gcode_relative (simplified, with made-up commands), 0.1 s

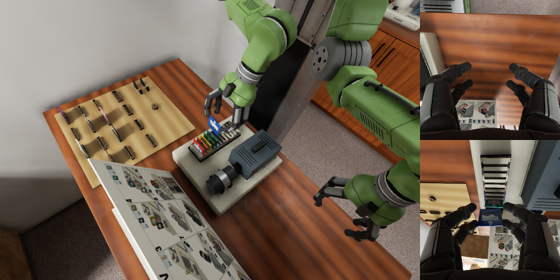R 315 77 161, 31 -10 -95, 0 99 -11, 46, tips 19 -31 146, 18 31 146, -18 32 147, -18 -32 147. L 258 444 151, 0 0 -100, 0 100 0, 67, tips 18 41 146, 18 -41 146, -18 -41 146, -18 41 146. Base. Camera 600 329 623, -39 -39 -83, -78 62 8

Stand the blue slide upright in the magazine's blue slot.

T1 G91 G1 X-0.6 Y0.7 Z-9.1 A0.0 B0.0 C0.0 S46.2
T2 G91 G1 X0.0 Y0.0 Z0.0 A0.0 B0.0 C0.0 S67.0
